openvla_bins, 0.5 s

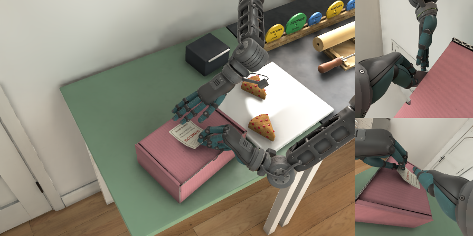R 87 -6 1156, -17 67 72, -87 25 -43, 28, tips 55 104 75, 26 141 100, 5 153 102, -17 145 97. L 72 61 1073, -89 8 44, 30 84 45, 0, tips 15 -40 123, 24 -52 125, 7 -52 124, -10 -43 56. Base. Camera 1009, -1 -62 -79

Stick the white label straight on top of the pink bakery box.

139 154 148 127 127 128 76 128 128 128 128 128 128 128 128 128 128 128 128 128 129 129 129 127 129 0 128 128 128 128 128 128 128 128 128 128 128 128 128 128 128
